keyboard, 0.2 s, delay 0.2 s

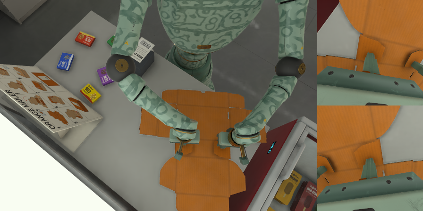R 117 949 151, 10 99 -8, -99 10 7, 0. L 281 948 137, -12 99 -8, -99 -12 6, 0. Base. Camera 970, 1 95 32, 100 -1 0

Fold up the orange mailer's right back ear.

L> d23 r16 s1 l1
